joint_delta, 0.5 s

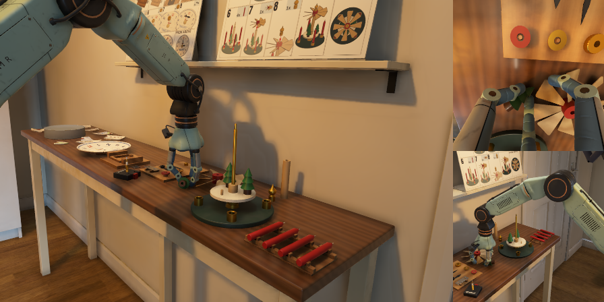R joints -11 30 82 -1 53 41, 556 115 19, 6 3 -100, 87 -48 4, 35, tips 0 -15 147, 39 23 147, -14 9 150. Torso joints 124. Base. Camera -22 -582 305, 71 67 -22, 69 -72 4

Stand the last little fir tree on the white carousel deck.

R534447552603456393485t500505498i499500499m504494498 B500500500
